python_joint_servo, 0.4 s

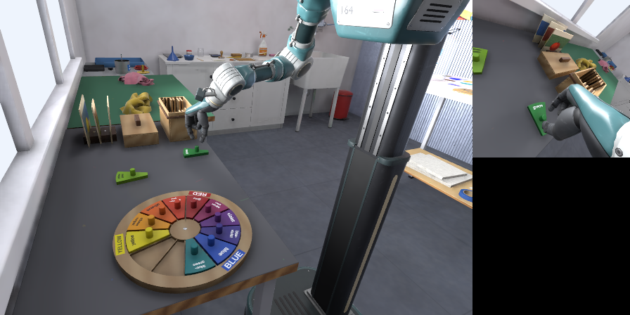R joints -27 37 -4 123 -7 -82 84, 319 -340 65, 1 1 -100, 52 -85 0, 12, tips 15 28 125, 15 66 126, 6 43 74, -10 40 66, -21 40 59. Torso joints 842. Base. Camera 573 451 425, -40 -79 -46, -90 42 6
arm.servo_j([-0.480, 0.643, -0.077, 2.141, -0.121, -1.437, 1.469])
arm.gripper.move(0.012)
arm.move_thumb(0.015, 0.028, 0.125)
arm.move_index(0.015, 0.066, 0.126)
arm.move_middle(0.006, 0.043, 0.074)
arm.move_ring(-0.010, 0.040, 0.066)
arm.move_little(-0.021, 0.040, 0.059)
torso.move(0.842)
base.move(0.000, 0.000, 0.000)

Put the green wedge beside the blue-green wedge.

arm.servo_j([-0.483, 0.630, -0.071, 2.094, -0.134, -1.410, 1.486])
arm.move_thumb(0.015, 0.027, 0.125)
arm.move_middle(0.006, 0.044, 0.073)
arm.move_little(-0.021, 0.040, 0.058)
